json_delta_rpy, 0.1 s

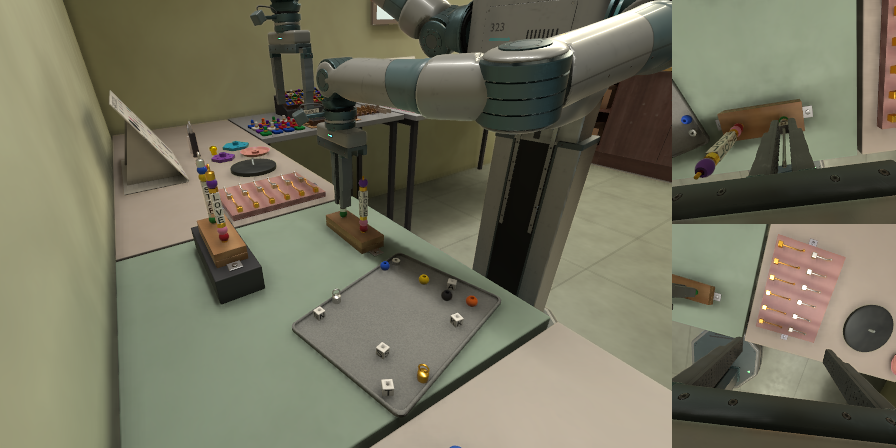R 459 -422 254, 0 0 -100, 0 -100 0, 128. L 520 -153 74, 0 0 -100, -15 -99 0, 14. Base. Camera 970 408 400, -53 -70 -47, -78 62 -4

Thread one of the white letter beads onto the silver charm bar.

{"left": {"grip": 0.20}}
